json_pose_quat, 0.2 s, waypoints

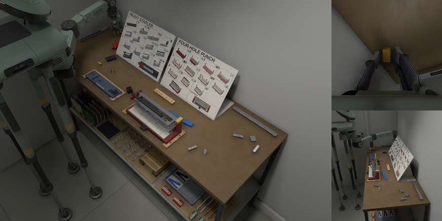R 842 347 23, 14 0 -99, -84 54 -12, 33. Base. Camera -255 -1255 1201, 48 48 -73, 71 -71 0
{"arm": {"position": [0.842, 0.347, 0.023], "rotation": [0.061, -0.480, 0.875, -0.033], "gripper": 0.033}, "base": [0.000, 0.000, 0.000]}

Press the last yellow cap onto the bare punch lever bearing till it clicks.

{"arm": {"gripper": 0.000}}
